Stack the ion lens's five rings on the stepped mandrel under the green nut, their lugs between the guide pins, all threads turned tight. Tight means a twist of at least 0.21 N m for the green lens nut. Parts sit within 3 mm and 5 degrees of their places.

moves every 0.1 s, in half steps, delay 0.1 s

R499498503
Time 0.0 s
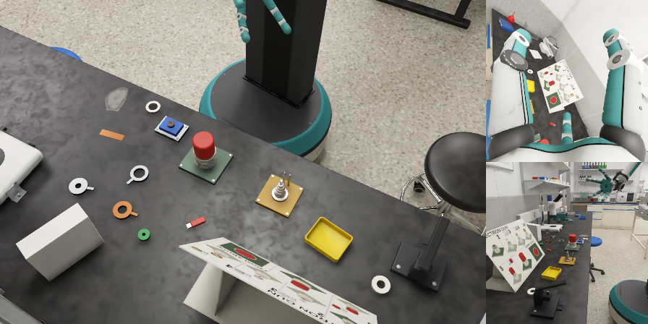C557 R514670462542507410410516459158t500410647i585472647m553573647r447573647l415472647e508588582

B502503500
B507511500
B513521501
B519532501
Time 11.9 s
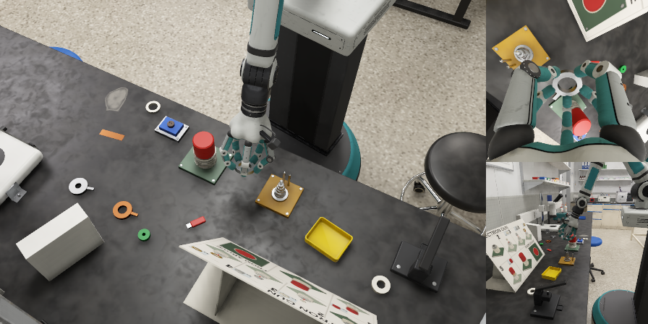C557 R499751414488592463409505542046t500469646i531490646m519525646r483524646l471491646e520603482

R576524488539538472500
R578522489540536481500
R566518491532528488500
R551512494521518493500
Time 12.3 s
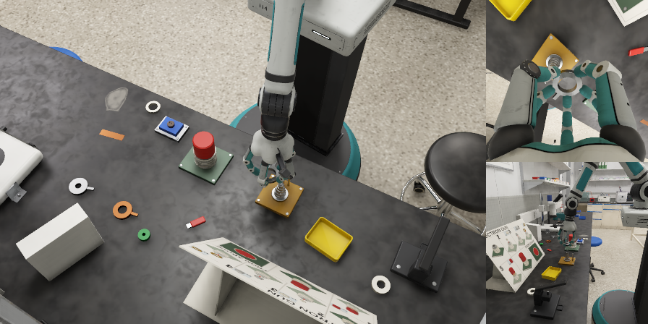C557 R516757411498600492426504567046t500469646i531490646m519525646r483524646l471491646e526608473

R532506500511510496500
R513500502
hold
hold
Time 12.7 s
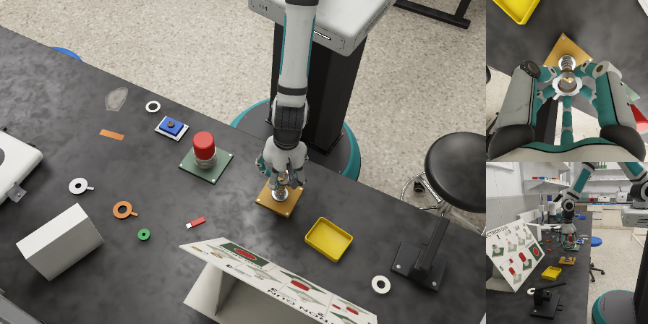C557 R522759411500600500430500572046t500469646i531490646m519525646r483524646l471491646e529612469

hold
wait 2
R497498505
hold
hold
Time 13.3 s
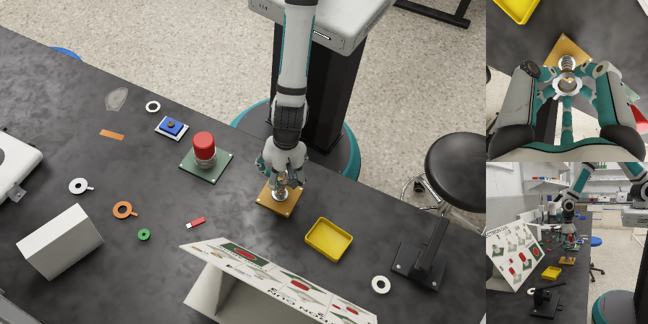C557 R522759411500600500430500572046t500469646i531490646m519525646r483524646l471491646e529612469

hold
R500512500
R499526498500502500500
R499534498
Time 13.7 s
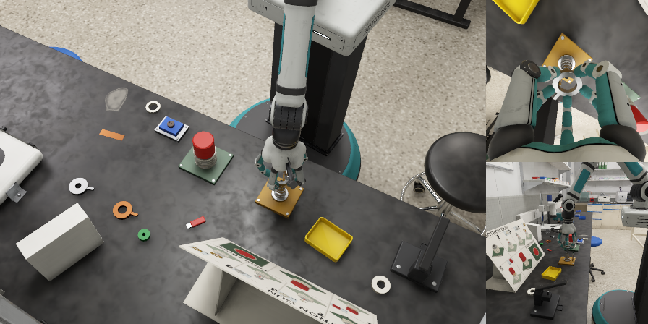C557 R521760411500600500430500572046t500469646i531490646m519525646r483524646l471491646e528612468

R500536500i482505493r511487493l516504493
R501538502
R501538502
R501534504
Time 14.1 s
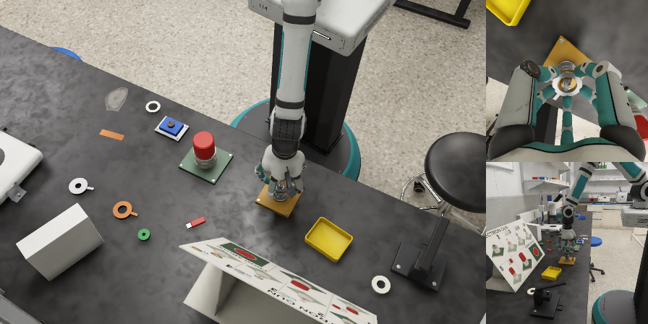C557 R522769410500600500431500572045t500469646i531490646m519525646r483524646l472490646e528618463

R501528502
R499522503
R499520503
R499516503
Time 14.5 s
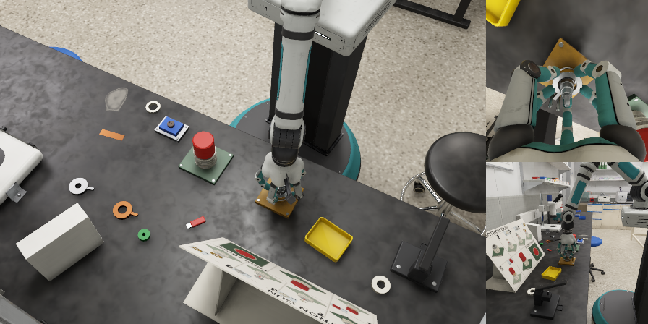C557 R522776411500600500431500572046t500469646i531490646m519525646r483525646l472490646e527623459

R499514503
hold
hold
hold
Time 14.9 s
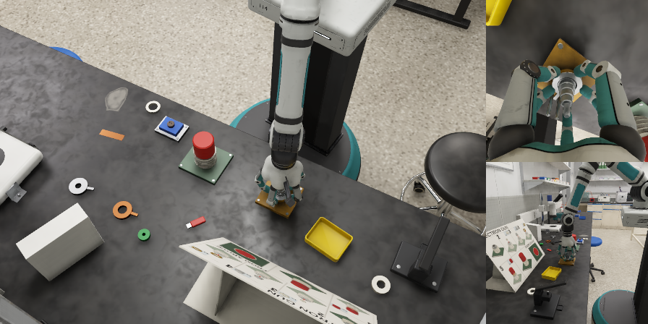C557 R522779411500600500431500572046t500469646i531490646m519525646r483525646l472490646e527625457

Rt500510496i486505494m493488495r507490495l512503495
Rt500503499i495502499m498496499r503496499l504501499
R499496503t500499500i501500500m500501500r500501500l499500500
R501492502
R501478502m501500500r500501500
R499458503t500499500i501500500m501500500l500500499
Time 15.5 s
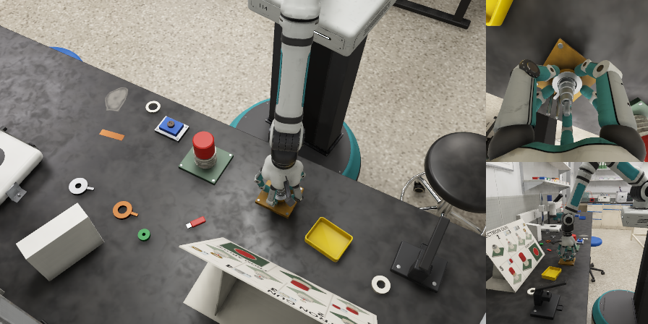C557 R522778411500600500431500572049t500467646i532489647m519527646r482526646l470490646e527625457

R499432503t500497500i502499500m502502500r499502500l498499500
R493414504496502501500t500493500i506498500m504506500r495506500l493497500
R456416519482504504500t500490500i509497500m506509500r493509500l489497501
R419428535469504508500t500489500i511497500m507510500r492510500l488496501
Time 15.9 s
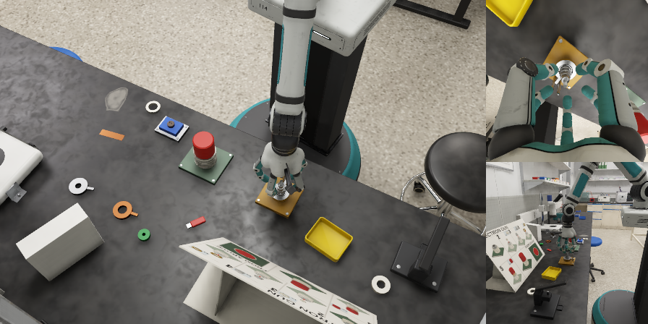C557 R520763411499600496431502573058t500462646i536488646m522530646r479529646l466489646e528615465

R413442537466504511500t500489500i512496500m507510500r492510500l488496500
R427452528468504512500t500489500i512496500m506510500r493510500l488496500
R432456524468502512500i508498500r495507500
R415454530464500520500i504499500
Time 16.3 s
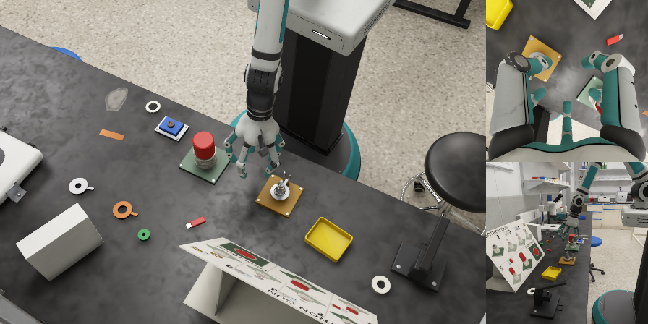C557 R502751417491595472433515573087t500448647i549484647m530541646r470541646l452484646e522603481

R395450541461500528500
R385452546463500529500
R381460549471502528500m501500500
R385474554482504523500
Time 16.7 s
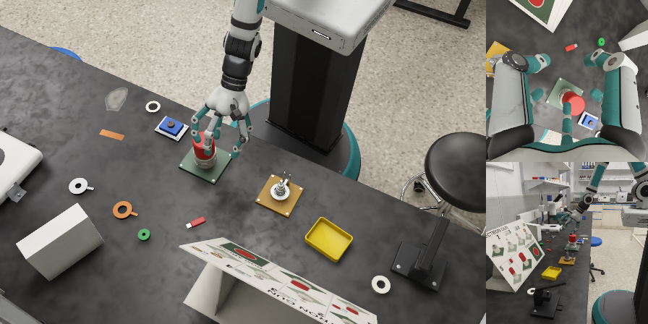C557 R479740424475581447429522567092t500446646i551483647m531544646r469544646l449483646e517597493

R390488561489504518500
R392506569496504514500
R399520577501506510500
R410532584502506508500
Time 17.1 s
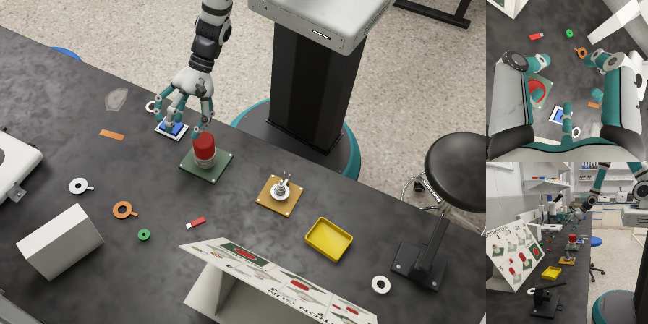C557 R455739437464574443428518568092t500446646i551483647m532544646r469544646l449483646e507598499

R420542591504504505500
R428550595503506501500
R436556595500508500500
R443560596496508499500
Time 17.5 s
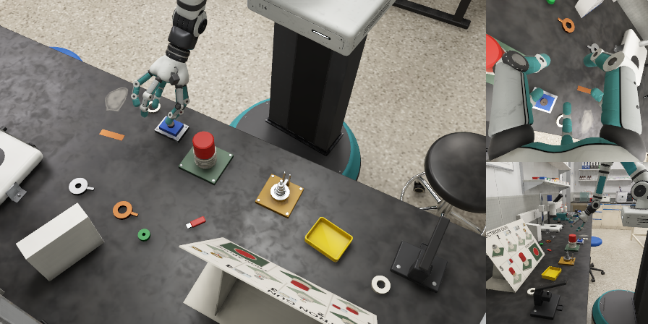C557 R437749457460573445431515570092t500446647i551483647m532544646r469544646l449483646e491604504

R450560598493510498500
R458554591491512499500
R467546578492514501500
R477536558494512500500
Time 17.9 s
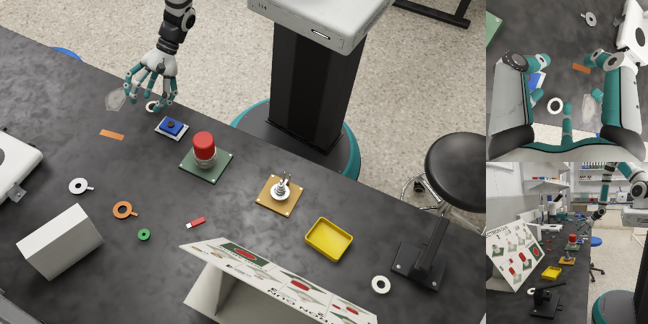C557 R426762477457571444436520574092t500446646i551483647m532544646r469544646l449483646e473616515

R486524540497508499500
R494510521500504500500
hold
hold
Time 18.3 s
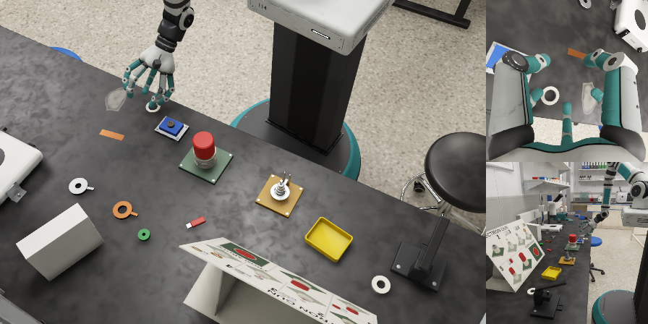C557 R423766484455570444440522577092t500446647i551483647m532544646r469544646l449483646e466622521

hold
hold
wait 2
R504498499
hold
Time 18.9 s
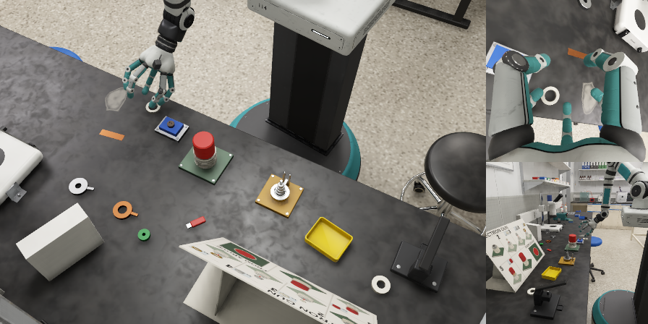C557 R423766484454570445440522577092t500446647i551483647m532544646r469544646l449483646e466622521

hold
hold
R498514501
R497528499
R497536499
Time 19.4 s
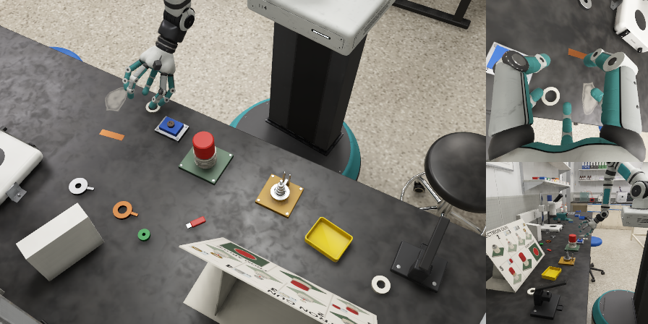C557 R423768484454570445440522577092t500446647i551483647m532544646r469544646l449483646e466623521

R498538501
R500532500
R503522501
R503510501
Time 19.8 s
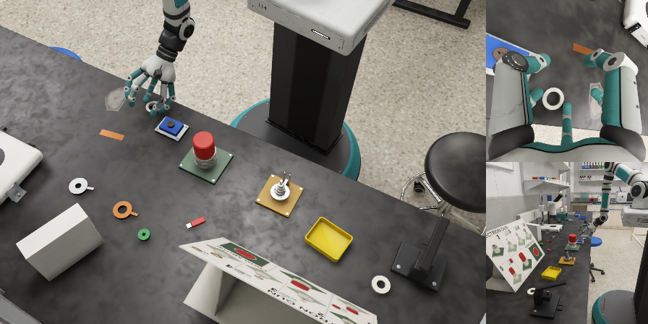C557 R423776484455570445440522577092t500446646i551483647m532544646r469544646l449483646e461631520

hold
R500500500r498501500
Rr497501501l497501501
Rr504492500l508504500
Rr504492501l508505501
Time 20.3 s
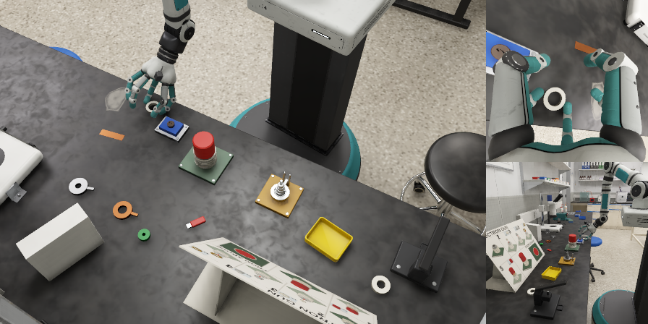C557 R423777484455570445440522577091t500446646i551483647m532544646r470543646l451482646e460632520

hold
Rr501495500
Rr499496500l503504500
Rl502504500
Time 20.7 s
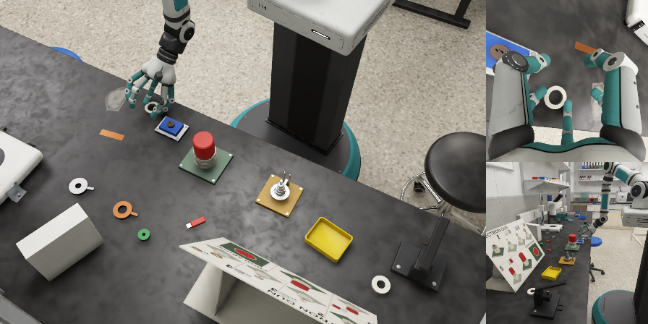C557 R423777484454570445440522577087t500446647i551483647m532544646r474539647l456484648e460632520

hold
hold
hold
hold
R502482499
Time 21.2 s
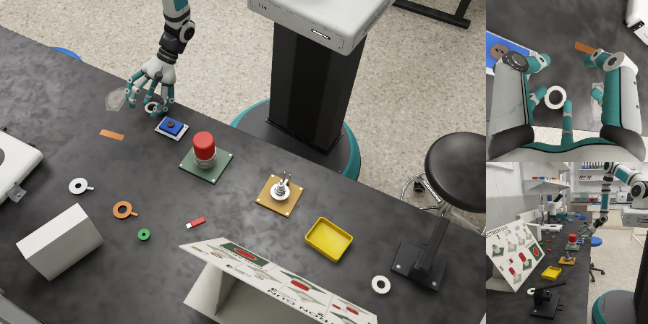C557 R423777484454570445440522577088t500446647i551483647m532544646r473539648l456485648e460632520

R504462492501498502500
R506444475501496504500
R510430455502496508500
R518422433501494510500
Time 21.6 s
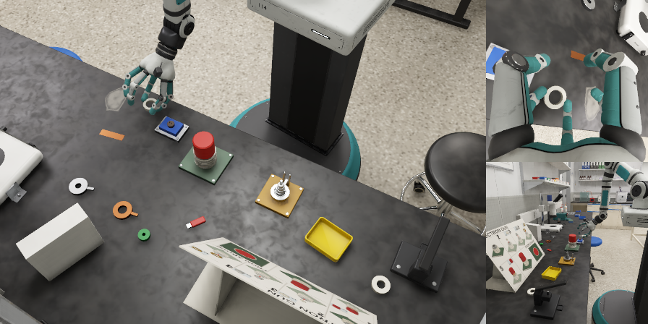C557 R423768480454569444438520576088t500446647i551483647m532544646r473539648l456485648e464626518

R527422415501492510500
R535428407501494508500
R542434404500494506500
R553440405497494505500
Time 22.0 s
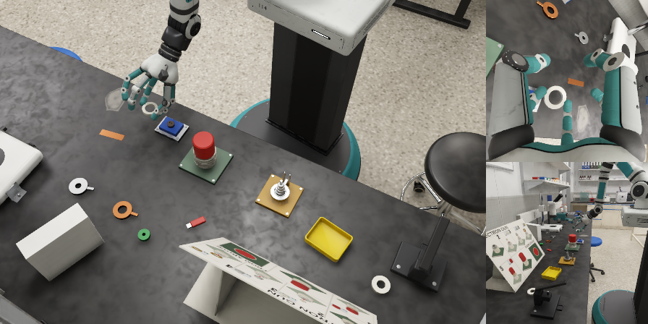C557 R430752461452567443434515573088t500446646i551483647m532544646r473539648l456485648e479612507

R560446407497494503500
R570454412496494501500
R579462413496496499500
R587470419495496497500
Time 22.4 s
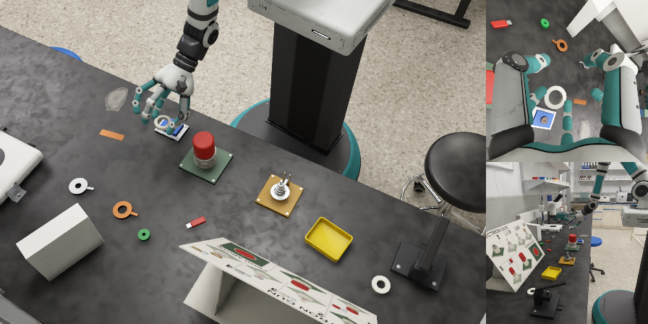C557 R444741440453565440431515571088t500446646i551483647m532544646r473539648l456485648e495604498

R591476424495496497500
R598482432496496495500
R603488437496494493500
R608496444498494492500
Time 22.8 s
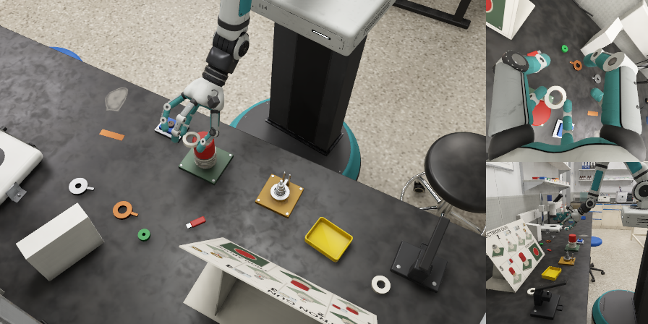C557 R465736423456564437430519568088t500446647i551483647m532544646r473539648l456485648e509600492

R610504449498492492500
R612512455500492494500
R612520461500492494500
R611528468502490493500
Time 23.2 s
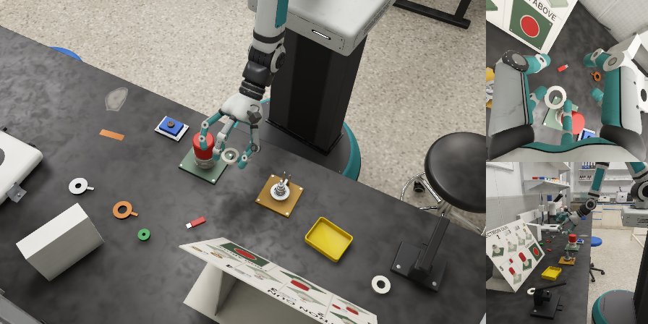C557 R490739412462566435427523565088t500446647i551483647m532544646r473539648l456485648e521600485

R610536475503488495500
R597542481503488497500
R578542487504490499500
R554534493504494499500
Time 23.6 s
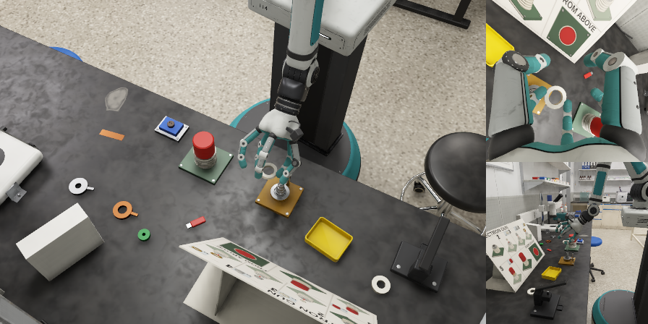C557 R513747406469569434423523560088t500446647i551483647m532544646r473539648l456485648e532605476

R537524496502496499500
R518512498502496499500
hold
hold
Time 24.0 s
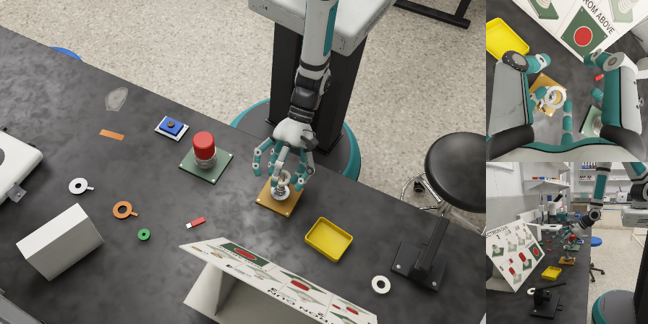C557 R520752405471570435422522558088t500446647i551483647m532544646r473539648l456485648e537609471

hold
hold
R497498505
hold
hold
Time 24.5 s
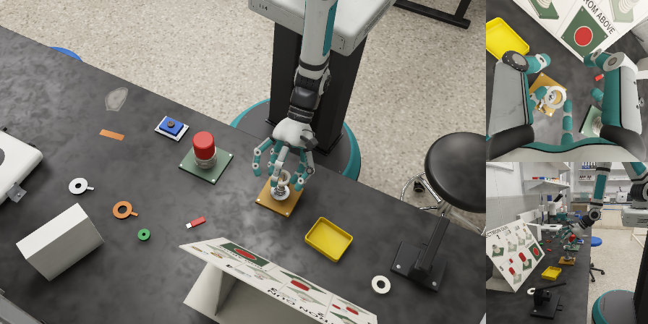C557 R520752405471570435421522558088t500446647i551483647m532544646r473539648l456485648e537609471

hold
R499510503
R499524504499500503500
R499532503
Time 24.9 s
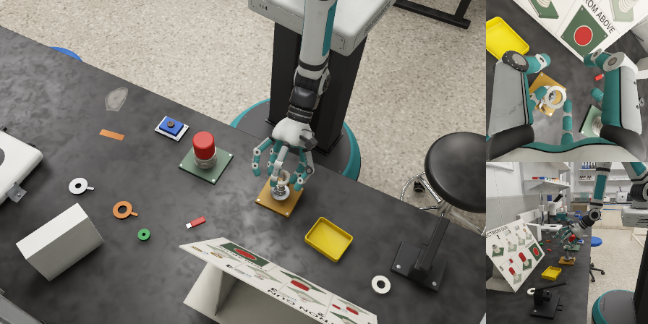C557 R519753406471570435421522558088t500446646i551483647m532544646r473539648l456485648e537610470

R501534502
R501534502
R501534504
R499530503
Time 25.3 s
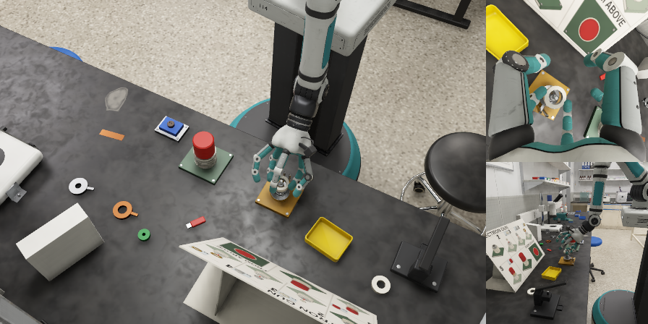C557 R519761406471569434421521558088t500446646i551483647m532544646r473539648l456485648e537617463

R499524503
R499518504
R501516504
R501514502
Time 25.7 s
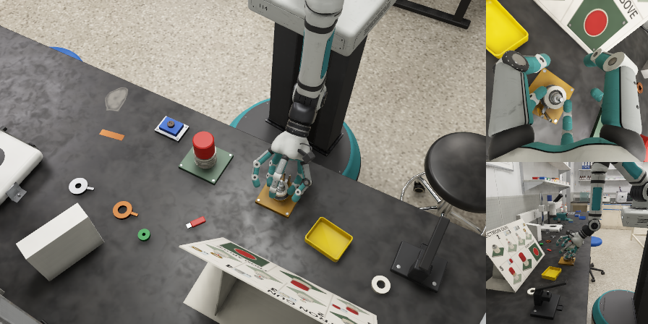C557 R519767406471569434421521558088t500446646i551483647m532544646r473539648l456485648e537622459

R499512503
R499506503
hold
hold
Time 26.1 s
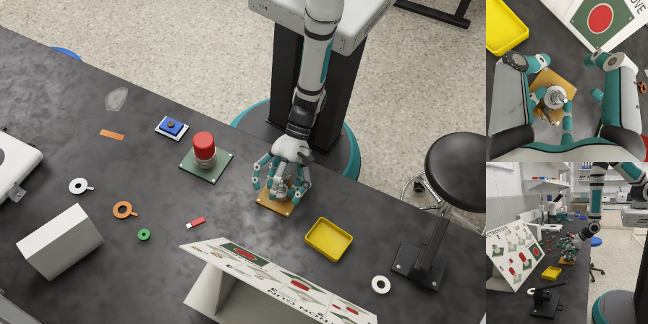C557 R520770406471569434421521558088t500446646i551483647m532544646r473539648l457484648e537625457

Rr500498500l501502500
R499496503r500499500l501500500
R499494503t500499500r499500500l499500500
R499492503i501500500m501501500r499501500
R501480502l499500500
